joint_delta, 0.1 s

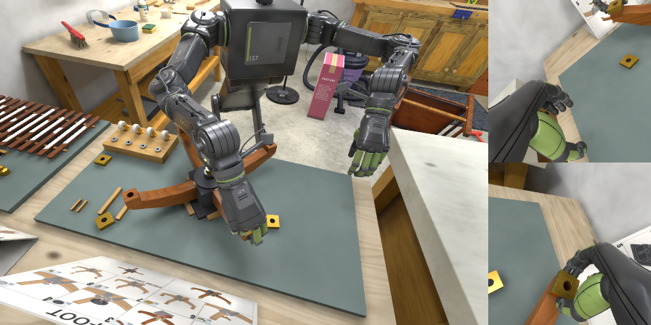R joints 74 29 -57 55 64 -67 5, 683 -230 905, -7 5 -100, 96 26 -6, 35, tips 15 21 124, 23 71 125, 6 71 125, -10 43 56, -22 42 51. L joints 91 37 -89 90 74 -58 27, 584 105 943, 1 1 -100, -86 51 0, 59, tips 15 -10 124, 21 -83 125, 4 -84 125, -12 -84 122, -27 -83 111. Torso joints 369. Base. Camera 922 -345 1385, -65 24 -72, 28 96 7

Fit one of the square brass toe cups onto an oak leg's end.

R497502500503499502501485t501517496i499492499m500492497r500499500l501500501 L500500500500500500500501t500500500i500500500m500500500r500500500l499496498 B500500500
